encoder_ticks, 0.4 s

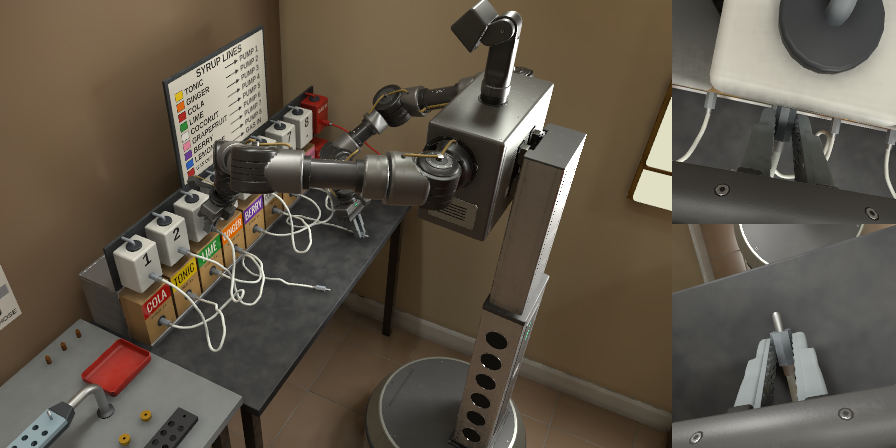R joints 70 1 -120 61 -65 16 151, 434 -92 19, -38 -1 -93, -3 100 0, 17. L joints 98 37 -121 84 -50 -10 -39, 669 343 233, 41 3 -91, 8 -100 0, 17. Torso joints 858. Camera -325 1288 1295, 41 -67 -62, -85 -53 1
2849,2059,686,2745,1304,2228,3768,17,3158,2468,675,3001,1482,1933,1608,17,858

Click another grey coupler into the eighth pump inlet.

2850,2059,687,2745,1303,2228,3768,0,3161,2482,678,3037,1486,1901,1622,0,858
